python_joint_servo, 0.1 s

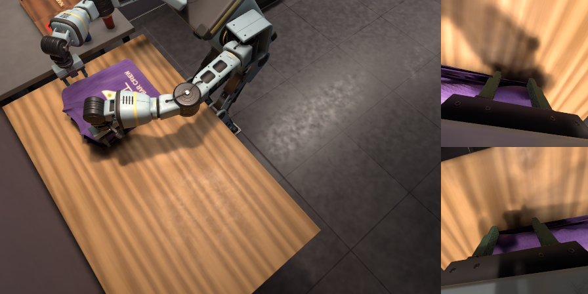R joints 119 17 -77 56 -100 97 -54, 665 -157 67, 0 1 -100, -100 -2 0, 70. L joints 121 17 -80 50 -97 96 -56, 679 187 70, -1 0 -100, 100 4 -1, 55. Torso joints 323. Base. Camera 689 856 1114, -28 -33 -90, -79 62 1
right.servo_j([2.073, 0.299, -1.345, 0.974, -1.738, 1.695, -0.935])
right.gripper.move(0.070)
left.servo_j([2.109, 0.300, -1.398, 0.864, -1.698, 1.683, -0.980])
left.gripper.move(0.055)
torso.move(0.323)
base.move(0.000, 0.000, 0.000)

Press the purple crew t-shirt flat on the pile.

right.servo_j([2.073, 0.323, -1.343, 0.989, -1.735, 1.699, -0.944])
left.servo_j([2.109, 0.316, -1.397, 0.868, -1.698, 1.685, -0.991])
